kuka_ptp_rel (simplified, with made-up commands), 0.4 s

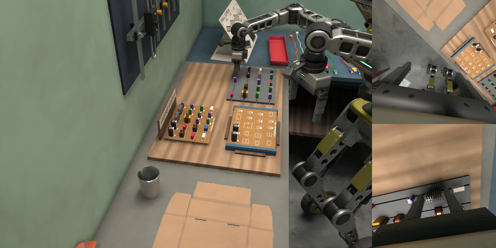R joints 101 90 -108 96 -91 84 -142, 357 -509 53, 0 0 -100, -53 -85 0, 51. L joints 134 27 -119 70 -52 99 -144, 490 191 326, 0 0 -100, 0 -100 0, 110. Torso joints 342. Base. Camera 1054 882 905, -23 -76 -60, -95 32 -3

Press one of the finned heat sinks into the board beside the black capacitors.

R: PTP_REL {A1 -0.10, A2 0.00, A3 0.05, A4 0.01, A5 0.00, A6 -0.02, A7 -0.46}
R: GRIP(26.1)
